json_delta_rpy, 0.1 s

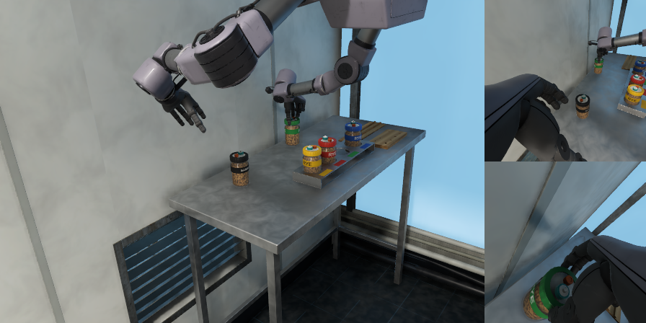R 517 -335 116, 1 0 -100, 27 -96 0, 57, tips 13 11 124, 24 84 125, 5 83 125, -12 43 55, -28 40 51. L 353 331 321, -30 -40 -87, -77 63 -2, 86, tips 15 4 124, 25 -97 126, 5 -97 126, -15 -98 122, -38 -95 107. Base. Camera -521 1100 687, 63 -67 -39, -75 -66 -7

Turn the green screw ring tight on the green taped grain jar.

{"right": {"position": {"x": 2.2, "y": -0.6, "z": 4.8}, "rotation": {"roll": -0.1, "pitch": 0.1, "yaw": -1.3}, "grip": 0.45, "thumb": {"thumb_x": -1.0, "thumb_y": -1.2, "thumb_z": 0.7}, "index": {"index_x": -0.1, "index_y": 2.0, "index_z": 0.4}, "middle": {"middle_x": 0.0, "middle_y": 1.3, "middle_z": 0.3}}}
